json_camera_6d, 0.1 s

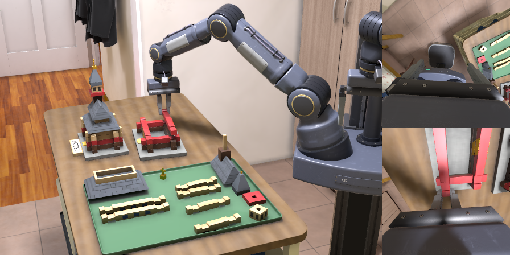R -98 -61 1931, 1 91 42, -98 10 -19, 18. L 417 -14 1255, 2 91 42, -97 -9 23, 110. Base. Camera 838, -1 -91 -42
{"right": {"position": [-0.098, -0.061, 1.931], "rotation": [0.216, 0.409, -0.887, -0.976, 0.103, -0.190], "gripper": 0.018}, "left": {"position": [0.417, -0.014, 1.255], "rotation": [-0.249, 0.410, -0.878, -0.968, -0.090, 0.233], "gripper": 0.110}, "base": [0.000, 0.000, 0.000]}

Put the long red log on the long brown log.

{"right": {"position": [-0.099, -0.050, 1.938], "rotation": [0.215, 0.407, -0.888, -0.976, 0.103, -0.190], "gripper": 0.008}, "left": {"position": [0.417, -0.014, 1.255], "rotation": [-0.249, 0.409, -0.878, -0.968, -0.090, 0.233], "gripper": 0.110}, "base": [0.000, 0.000, 0.000]}
